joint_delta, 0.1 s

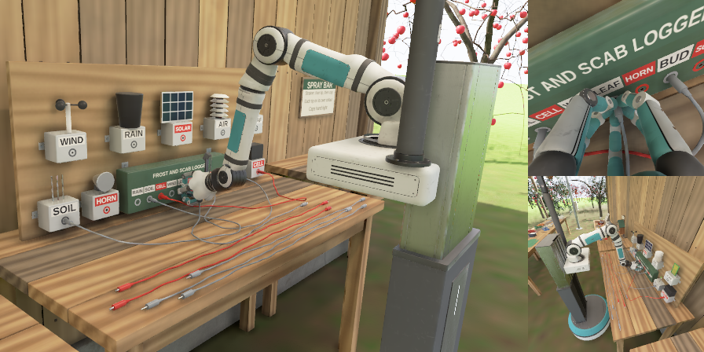R joints -8 65 103 15 -54 161, 742 42 57, 91 -9 -41, -42 -23 -88, 8, tips 0 -9 141, 12 -3 145, 10 10 143, -9 9 143, -10 -3 145. Torso joints 766. Base. Camera -370 1099 514, 58 -78 -25, -79 -61 6

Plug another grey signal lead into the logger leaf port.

R500501497498500502523t500484506i511495501m504509503r494510503l486495501 B500500500
